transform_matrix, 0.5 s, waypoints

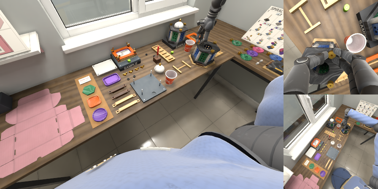R 869 -648 154, 0 -1 -100, 98 -19 0, 11, tips 0 -18 176, 15 16 178, -15 15 178. Base. Camera 126 -22 648, 55 -10 -83, -19 -98 0
matrix: 0.192 0.981 0.003 0.869 0.981 -0.192 -0.008 -0.648 -0.007 0.004 -1.000 0.154; gripper: 0.011; thumb: 0.000 -0.018 0.176; index: 0.015 0.016 0.178; middle: -0.015 0.015 0.178
base: 0.000 0.000 0.000

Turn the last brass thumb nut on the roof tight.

matrix: 0.571 0.821 -0.002 0.869 0.821 -0.571 -0.008 -0.647 -0.008 0.004 -1.000 0.154; gripper: 0.000; thumb: 0.000 0.008 0.163; index: 0.015 -0.005 0.169; middle: -0.015 -0.004 0.169
